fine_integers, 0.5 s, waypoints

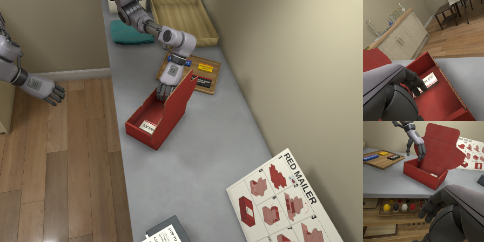R 268 -134 133, -23 30 -93, 80 60 0, 39, tips 15 19 125, 23 73 126, 5 74 126, -13 74 121, -34 74 109. L 483 254 116, 1 0 -100, -44 90 0, 70, tips 15 -4 125, 24 -89 126, 5 -89 125, -15 -89 122, -37 -90 109. Base. Camera 1080 -271 986, -40 45 -80, 62 78 12
26822,-13443,13335,-12454,-24913,-2419,3946,1525,1924,12476,2284,7329,12566,500,7410,12559,-1320,7410,12149,-3377,7422,10918,48276,25382,11585,-7015,30562,50,6956,1505,-426,12453,2431,-8881,12577,500,-8884,12528,-1459,-8946,12183,-3699,-8953,10890,0,0,0

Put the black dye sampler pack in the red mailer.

26836,-13427,13328,-12460,-24924,-2408,3962,1505,1874,12470,2262,7341,12565,500,7416,12555,-1292,7374,12152,-3371,7440,10918,43575,44852,11116,-9283,29981,29,6935,1522,-461,12451,2395,-8902,12576,500,-8901,12530,-1419,-8906,12180,-3697,-8877,10975,9,-13,2
